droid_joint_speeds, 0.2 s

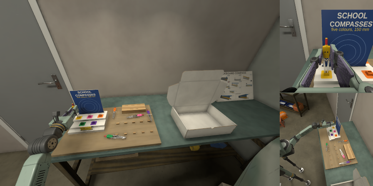R joints -76 52 71 112 115 31 7, 867 79 160, 90 -42 -5, -42 -91 0, 19. Torso joints 613. Base. Camera 233 -47 567, 74 -45 -51, -52 -85 0

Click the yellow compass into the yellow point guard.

[-0.01, -0.03, 0.04, -0.03, -0.02, -0.04, 0.07, 1.00, 0.000, 0.000, 0.000, 0.00]
